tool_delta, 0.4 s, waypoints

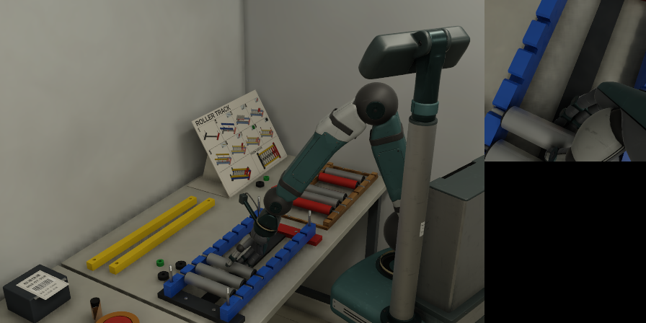R -47 904 1313, -75 59 -30, 36 75 56, 25, tips 15 28 124, 24 68 125, 6 68 125. Base. Camera 955, -1 41 91, 100 2 0

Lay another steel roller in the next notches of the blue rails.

R499502502500500500504t500496500i500503500m500503500 B500500500
